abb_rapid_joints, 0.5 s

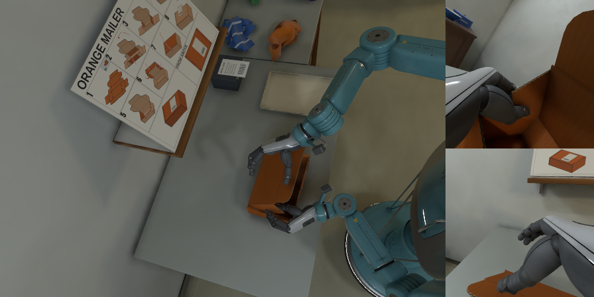R joints 80 27 -78 104 36 -53 101, 557 42 1025, 9 67 -74, 100 -4 9, 82, tips 15 -2 124, 21 95 125, 4 96 125. L joints 19 5 -49 87 -72 -74 169, 547 107 877, 97 -19 -16, -20 -98 -7, 0, tips 15 -40 124, 20 -52 125, 4 -52 125. Torso joints 304. Base. Camera 437 335 1906, 28 -35 -89, -94 -28 -18
T_ROB_R: MoveAbsJ [79.6,27.4,-78.1,104.5,35.8,-53.1,101.1], vmax, fine, tool0;
T_ROB_R: g_MoveTo 82.3;
T_ROB_R: Set_thumb [15.1,-2.0,124.2];
T_ROB_R: Set_index [21.1,95.0,125.4];
T_ROB_R: Set_middle [4.0,95.6,125.2];
T_ROB_L: MoveAbsJ [18.9,5.2,-48.8,87.3,-72.1,-74.4,168.7], vmax, fine, tool0;
T_ROB_L: g_MoveTo 0.0;
T_ROB_L: Set_thumb [15.3,-40.5,123.6];
T_ROB_L: Set_index [20.5,-52.3,124.7];
T_ROB_L: Set_middle [3.9,-51.7,125.3];
Set_torso [303.7];
Set_base [0.0,0.0,0.0];

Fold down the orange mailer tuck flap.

T_ROB_R: MoveAbsJ [78.1,27.5,-77.7,107.3,32.6,-56.4,104.3], vmax, fine, tool0;
T_ROB_R: g_MoveTo 62.0;
T_ROB_R: Set_thumb [15.1,10.0,124.3];
T_ROB_R: Set_index [21.1,84.0,125.4];
T_ROB_R: Set_middle [4.0,84.2,125.2];
T_ROB_L: MoveAbsJ [19.0,5.2,-48.7,86.8,-71.6,-74.1,168.4], vmax, fine, tool0;
T_ROB_L: Set_thumb [17.9,-74.4,104.7];
T_ROB_L: Set_index [19.1,-29.4,111.7];
T_ROB_L: Set_middle [5.2,-37.0,116.6];
